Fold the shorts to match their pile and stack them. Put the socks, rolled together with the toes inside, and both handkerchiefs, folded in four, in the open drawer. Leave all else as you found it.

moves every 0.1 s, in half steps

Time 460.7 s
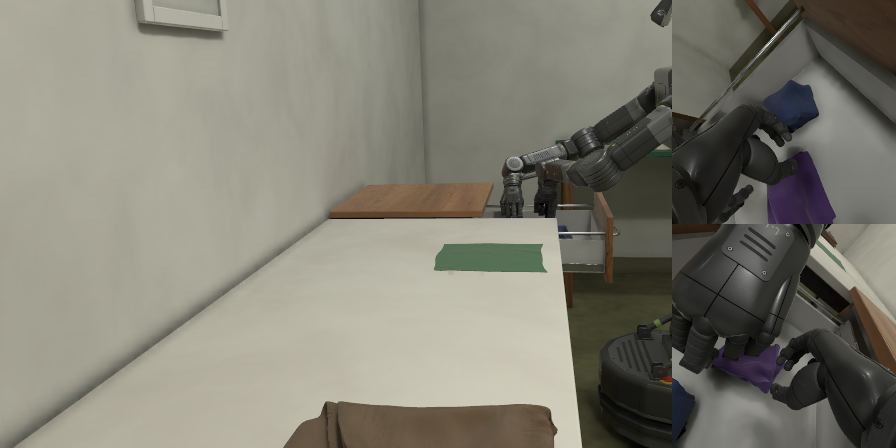C512 R651636819501599488469489406027t515525624i523568625m506568625r490540566l479539559e728573864 L676634811491599491473489404026t515474624i523433625m507433626r490460566l479461559e683576716

R495502489506510501500t500486500i500514500m500514500 L501464472505486495500
R494502487508512501500t500487500i500513500m500513500 L500460470505484495500
R494504487510512501500 L500458468507484495500
R494502487510514503500 L500454464507482495500
R492502487510516503500 L497452462507482495500
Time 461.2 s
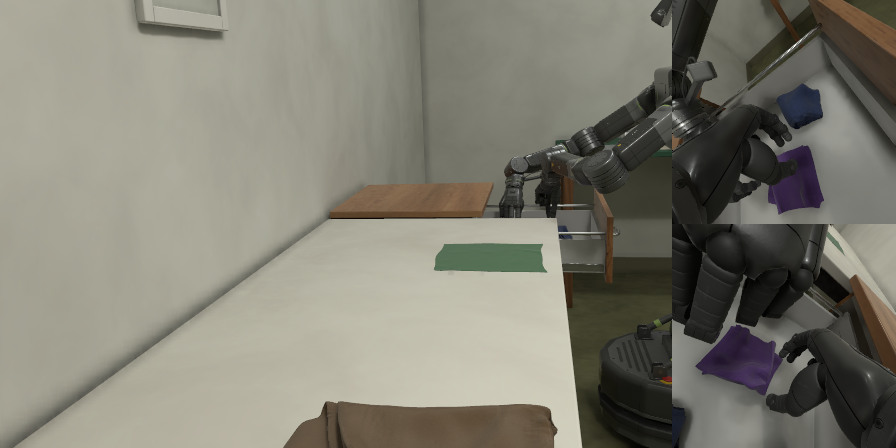C512 R649637816499600495459495409057t515511624i523583625m506583625r490540566l479539559e728573864 L676624803496600496487496401026t515474624i523433625m507433626r490460566l479461559e682575704

R494504487508516503500 L495452462507480495500
R492504487506516503500 L493450461505478495500
R495506489504518501500 L493448459503476496500
R495506489502518502500 L491446459502474498500
R495506489500518504500 L491448457500472500500e499478458
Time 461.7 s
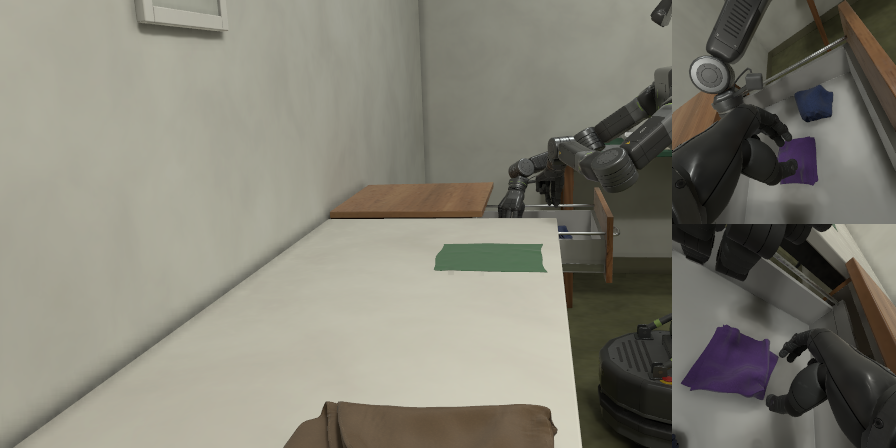C512 R647639813497600501445499417058t515510624i523583625m506584625r490540566l479539559e728573864 L674611792500600501508501400026t515474624i523433625m507433626r490460566l479461559e683572691

R495506489500518504500 L489450459500472500500
R495506491500518504500e500500502 L487448459500472500500
R495506491500518504500 L489450459500472500500
R497504492500518504500 L487452461500474500500
R497504492500516502500 L487456461498474500500
